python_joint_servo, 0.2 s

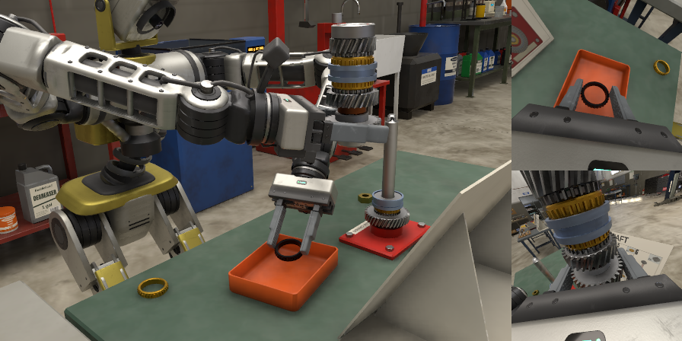R joints 118 29 -131 76 53 22 -116, 659 -48 1060, 59 80 -15, 80 -59 0, 73. L joints 93 32 -110 97 -76 24 -18, 497 -16 823, 23 -70 -68, -95 -32 1, 50. Torso joints 302. Base. Camera 991 -580 1217, -67 67 -33, 71 70 -4
right.servo_j([2.059, 0.498, -2.289, 1.322, 0.920, 0.377, -2.016])
right.gripper.move(0.073)
left.servo_j([1.616, 0.564, -1.927, 1.689, -1.323, 0.424, -0.309])
left.gripper.move(0.050)
torso.move(0.302)
base.move(0.000, 0.000, 0.000)

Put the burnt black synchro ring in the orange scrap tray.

right.servo_j([2.070, 0.502, -2.289, 1.331, 0.920, 0.373, -2.014])
right.gripper.move(0.063)
left.servo_j([1.583, 0.559, -1.939, 1.677, -1.343, 0.396, -0.318])
left.gripper.move(0.040)
